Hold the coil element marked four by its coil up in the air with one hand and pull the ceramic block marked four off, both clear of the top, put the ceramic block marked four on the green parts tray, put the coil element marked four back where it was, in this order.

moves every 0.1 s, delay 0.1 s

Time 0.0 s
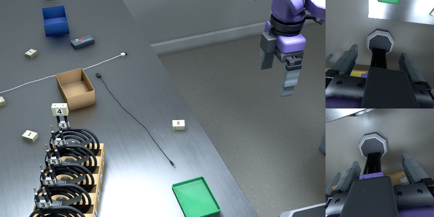C540 R571649528500600500475500597094e603626599 L564656456500600500475500597094e640614422

hold
B505500499
B516500496
B531500492
B544500489
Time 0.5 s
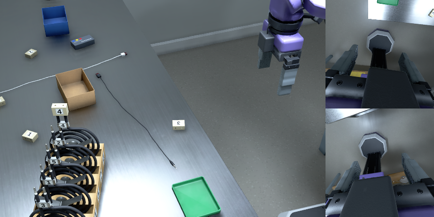C540 R567648528499600500476500597094e598626598 L560655456499600500476500597094e633613421

B554499487
B558499485
B557499486
B550499488
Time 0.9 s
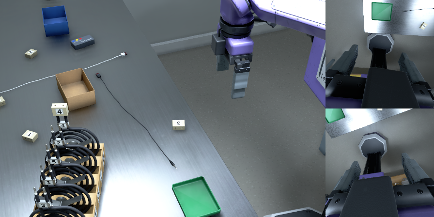C540 R542649527500600500480500598094e578626596 L531656455500600500480500598094e606614417

B540500491
B526500495
hold
hold
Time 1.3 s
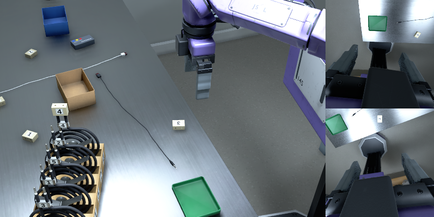C540 R530649526500600500482500598094e568626595 L518656455501600500482500598094e593614416

hold
hold
hold
hold
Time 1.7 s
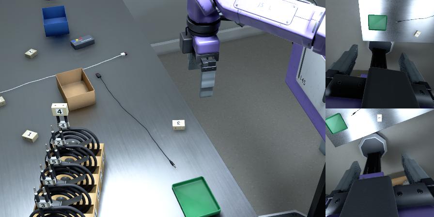C540 R533648527499600500482500598094e569626595 L521655455500600500482500598094e593613416

hold
hold
hold
hold
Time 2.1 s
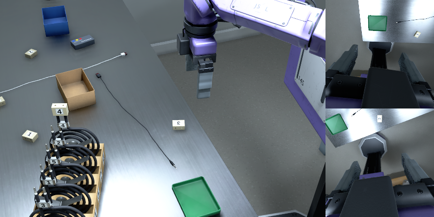C540 R532648527500600500482500598094e569626595 L520656455500600500482500598094e593614416

hold
R497502499500500501460 L498501500500500500460
R490510494500501504460 L495500502500501502460
R482521488499501509460 L491500505500501504464
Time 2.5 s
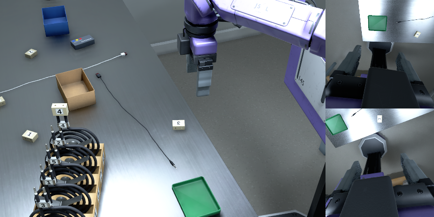C540 R531649526498600500482500598059e568626595 L520656455500600500482500598053e593614416

R471534480498502514479 L485500508499502507500
R462544474498503518500e474523497 L478502510499502509500
R457549471498503520500e472525495 L473502512499503511500
R456552469497503522500e472525493 L471502514499504512500
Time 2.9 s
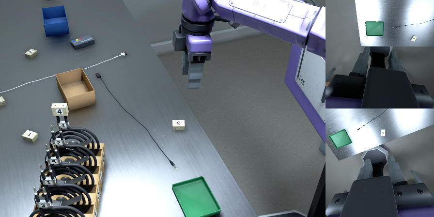C540 R520662519481598500485498599038e561632594 L514656458491600499484499599044e591614418

R457552468497503522500e474524491 L470500515499504513500
R459552469497503523500e475523489 L470499516499504513500
R459551469497503523500e475523485 L470499516499504514500
R459551469497503523500e476522482 L470499516499504514500
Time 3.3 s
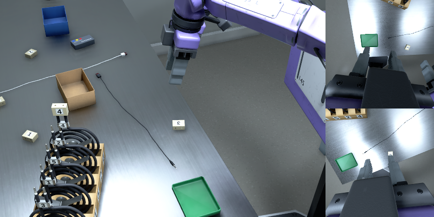C540 R506679509458591499490496599038e552639590 L504656463477597499489499599044e588615422

R459551469497503522500e476523479 L470500516499504514500
R459552469497502522500 L470500515499504514500
R459551470497502523500 L469499515499504514500
R459551471497503523500e477526469 L470499515498504514500
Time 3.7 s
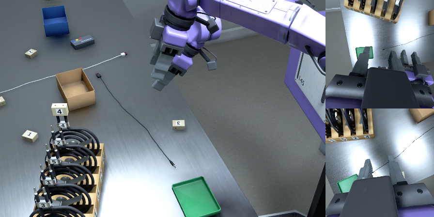C540 R492696500437578499495497600038e544647582 L494656468462593499494499600044e585617425

R459551472497503523500e478529466 L470500516499504513500
R458551473497503522500e480531465 L470501515499504513500
R457551475497502522500e482535462 L471504513499504512500
R457548478497502520500e485537462 L473506511499504511500
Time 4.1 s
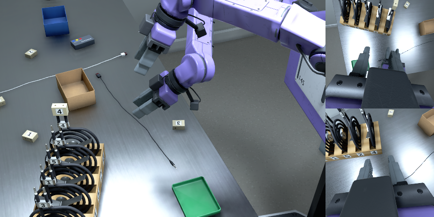C540 R480711492422563501499498600038e538654573 L485656473451587500498499600044e583618428

R462541483498501515500 L478506509499503509500
R469532489499500510500 L483505507500502507500
R481519494 L490503505500501505500
R491510498 L496501502
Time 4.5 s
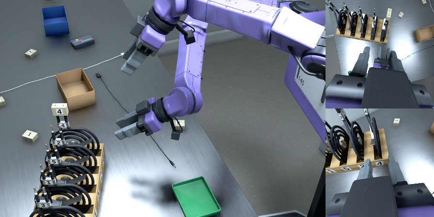C540 R467725487413549501501499600038e534665561 L478659476443582501501500600044e580620431

hold
hold
hold
hold
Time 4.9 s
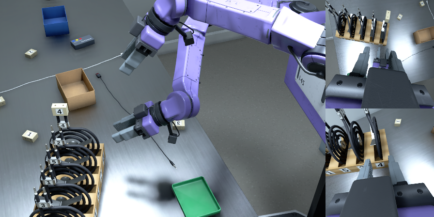C540 R466725487412548501501500600038e534666561 L478659476441581501501500600044e580620431

R491504500
R483508499499501501500
R474513499
R470516498
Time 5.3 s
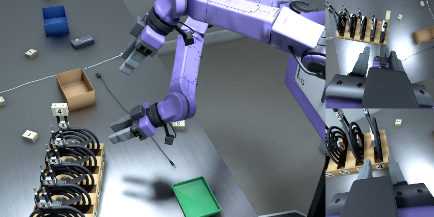C540 R461728487412548501501500600038e534667559 L478659476441581501501500600044e580620431

R470516499
R472514500
R476513500
R480510500500500500500
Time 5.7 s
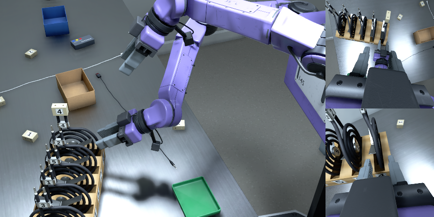C540 R452733487412548501502500600038e533671554 L477659476442581501501500600044e580620431

R487507500
hold
hold
R500500500
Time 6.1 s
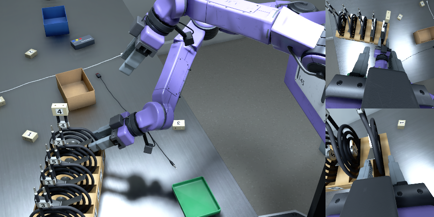C540 R449734487412548501502500600038e533673553 L478659476441581501501500600044e580620431

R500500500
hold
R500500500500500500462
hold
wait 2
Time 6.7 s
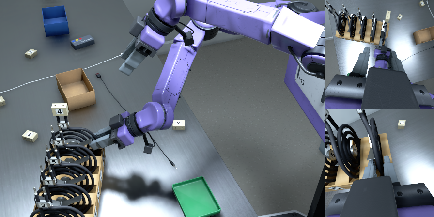C540 R448735487412548501502500600007e533673553 L477659476442581501501500600044e580620431

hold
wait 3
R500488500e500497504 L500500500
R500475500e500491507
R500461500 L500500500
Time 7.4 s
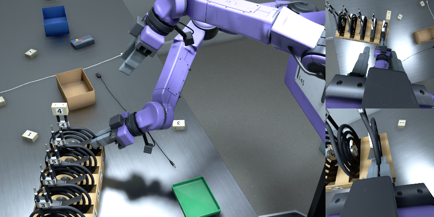C540 R449734487412548501502500600008e533672553 L477659476442581501501500600044e580620431

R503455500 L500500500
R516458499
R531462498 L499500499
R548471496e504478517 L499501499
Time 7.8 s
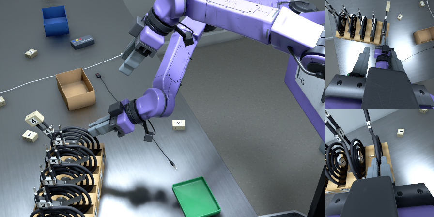C540 R451719486412548501502500600000e534664558 L477659476442581501501500600044e580620431

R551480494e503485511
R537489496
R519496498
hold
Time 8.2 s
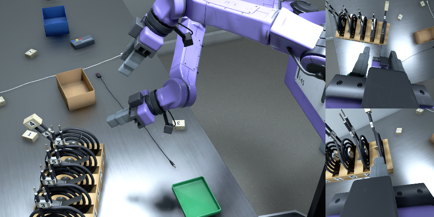C540 R465713485412547501501501600000e535660561 L477659476441581501501500600044e580620431

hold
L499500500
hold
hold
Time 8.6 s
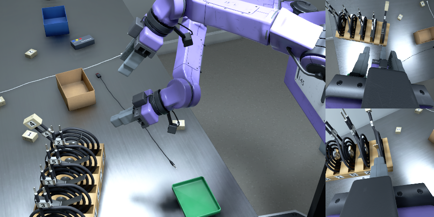C540 R466713485412548501502500600000e535660561 L477659476442581501501500600044e580620431

R496501500500500495540 L504493493
R491502501500500490500 L507485485
R486503502500500485500 L511475474
R484503502500500482500 L514468467
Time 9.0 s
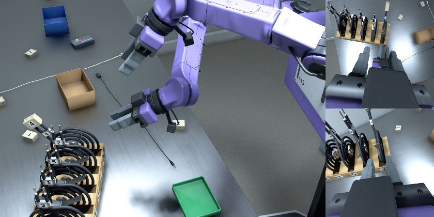C540 R465713485414552501502500600040e535660561 L478657474441581501501500600044e581619430

R482503502500500479500 L516464463
R482503501500500478500 L516465463
R482504502500500478500 L513470469
R482504501499499479500e498511483 L510477477
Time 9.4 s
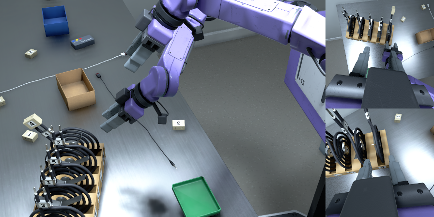C540 R459714486428569502502500600040e535660559 L482646463441581501501500600044e587616422

R480507502499499480500e498516478 L506487486
R479513502499499481500
R480521502500500487500
R481527501500500492500
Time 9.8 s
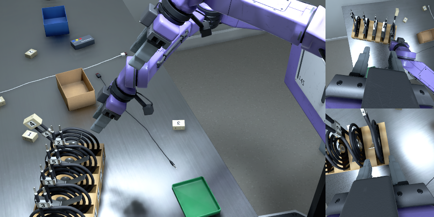C540 R451717486448586501502500600040e534666549 L485641457441581501501500600044e590615419

R483529500
R485526500 L500499500
R490518500500500501500
hold
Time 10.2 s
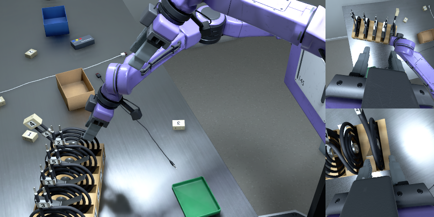C540 R446727486453588501502500600040e535672541 L485641457441581501501500600044e590615419

hold
hold
hold
R500500501500500500460
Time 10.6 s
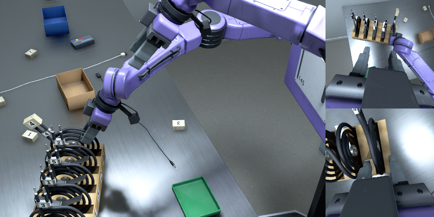C540 R445728486452588501502500600040e535672541 L485640457442581501501500600044e590615419

hold
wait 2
R500500500
hold
hold
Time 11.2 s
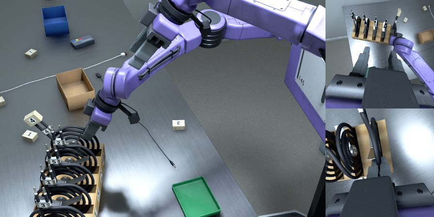C540 R445728487452588501502500600008e535672541 L485640457442581501501500600044e590615419

hold
R500488500
R500476500
R499463500
R502456499e501484503
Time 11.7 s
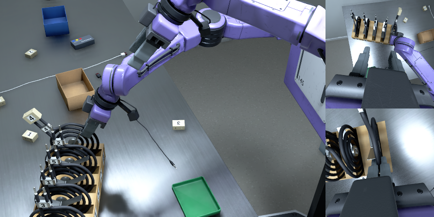C540 R445723487453588501502500600008e535670541 L484641457442581501501500600044e590615419

R510451499
R521450497
R536456494
R550465490500500502500
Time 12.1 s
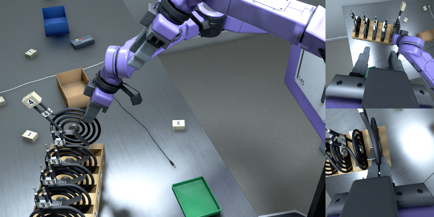C540 R450707486452588501502500600008e535662546 L484641457442581501501500600044e590615419

R557473485500500507500e503473533
R558478482500500512500e505475527
R554481478500500517500e506477516
R549483474500499521500
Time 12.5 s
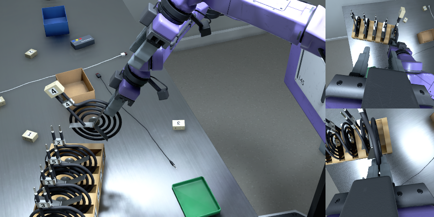C540 R468699480443582501502500600008e536653555 L485640457442581501501500600044e590615419

R545484470500499523500
R542484467500499523500
R540484464500500523500e511480472
R537484464500500522500e511484467
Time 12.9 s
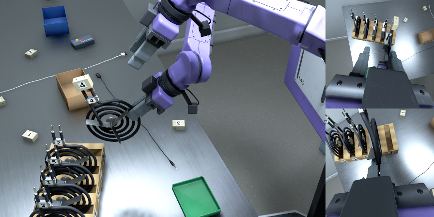C540 R482694470424565501502500600008e540645550 L485640457442581501501500600044e590615419

R531486469500499519500 Le499502497
R524488476500499515500
R515492486500499510500
hold
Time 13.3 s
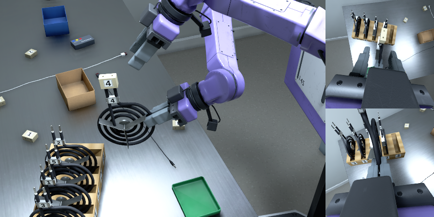C540 R491690461413550501501500600008e543642541 L485641456442581501501500600044e589615419

hold
hold
hold
L501500500
L496505500
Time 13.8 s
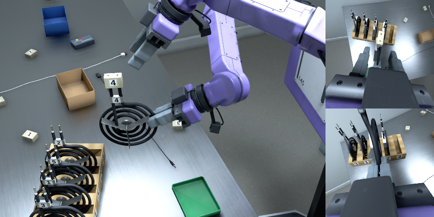C540 R491690460413549501501500600008e543641541 L485641457442581501501500600044e589615419

L488514500500500499500
L479524501500500498500
L474531501
R500499501500500502500 L474532501
